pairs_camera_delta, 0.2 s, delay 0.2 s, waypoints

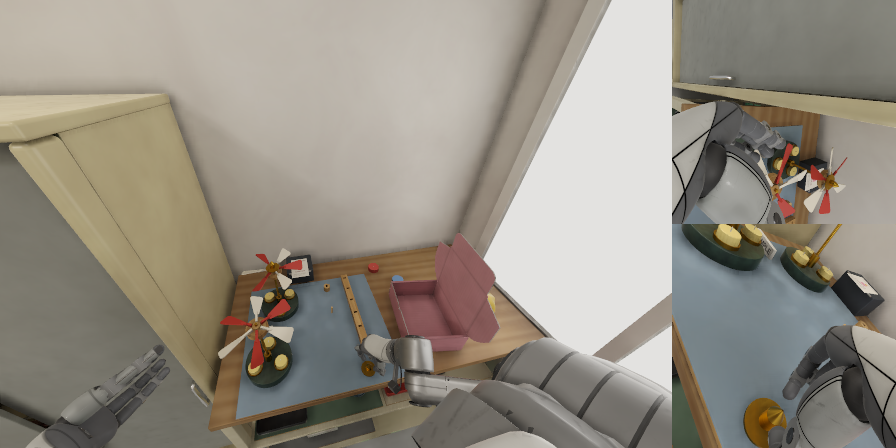R 110 459 733, -1 82 57, -73 -39 55, 16, tips 16 28 122, 18 74 124, 7 47 80, -11 43 71. L -322 234 392, 41 -50 76, 50 -58 -65, 104, tips 9 10 133, 25 -112 135, 6 -113 135, -11 -113 131. Base. Camera 1625, 0 -83 -56

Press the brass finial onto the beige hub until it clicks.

R: position x=+0 y=+14 z=+9 rotation rx=+0.1 ry=-0.2 rz=-0.2 thumb thumb_x=+0 thumb_y=+0 thumb_z=+0 index index_x=+0 index_y=+0 index_z=+1 middle middle_x=+0 middle_y=+0 middle_z=+0 ring ring_x=+0 ring_y=+1 ring_z=+0 | L: position x=+0 y=+0 z=+0 | base forward=+0 left=+0 turn_left=+0.0
